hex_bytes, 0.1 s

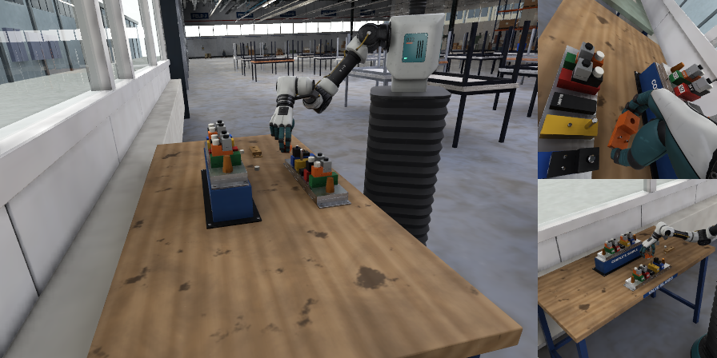R 51 331 1124, -1 100 -5, -22 -5 -97, 52, tips 15 11 124, 24 78 125, 6 78 125, -10 41 56, -22 41 51. Base. Camera 1327, -1 37 93, 100 4 0

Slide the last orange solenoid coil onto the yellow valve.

84D7E87BB7FE7EB9649B48008008008008008008008008007FC80F7F7800800800800800800
